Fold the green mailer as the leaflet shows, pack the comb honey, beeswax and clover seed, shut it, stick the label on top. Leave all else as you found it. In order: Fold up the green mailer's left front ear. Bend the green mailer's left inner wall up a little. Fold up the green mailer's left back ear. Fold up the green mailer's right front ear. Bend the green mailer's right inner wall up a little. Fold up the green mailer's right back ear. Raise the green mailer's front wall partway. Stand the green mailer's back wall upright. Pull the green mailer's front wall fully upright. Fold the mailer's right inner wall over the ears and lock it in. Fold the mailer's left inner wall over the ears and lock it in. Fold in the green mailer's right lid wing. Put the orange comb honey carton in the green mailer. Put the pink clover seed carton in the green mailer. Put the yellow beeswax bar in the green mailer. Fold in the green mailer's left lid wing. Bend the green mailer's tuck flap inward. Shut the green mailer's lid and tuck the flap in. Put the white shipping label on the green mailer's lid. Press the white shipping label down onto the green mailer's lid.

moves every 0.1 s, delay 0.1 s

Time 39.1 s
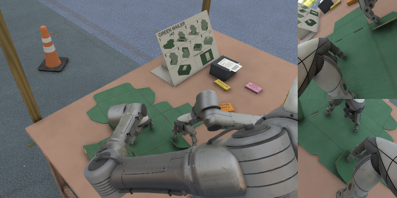C542 R537722430512595472434529569050t511506634i518597636m506547580r489543572e635689426 L494731447500600501433501426072t509510633i516390635m507453581r489457571e475652348

R496510498
R499501500i499499500
R504486502498500501500 Lt501490503
R508470505497500502500
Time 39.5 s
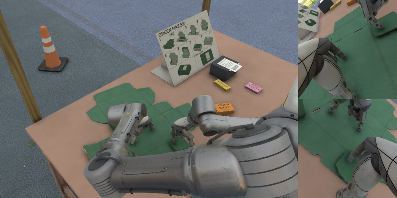C542 R536724429513595473434529570049t511506634i517595635m506547580r489543572e632690425 L494731447500600501433501426071t509509633i516390635m507453581r489457571e475652348

R512460509498500503500i499501500
R516460510498499503500e506496512
R520462513e508495514
R522467518e508495515
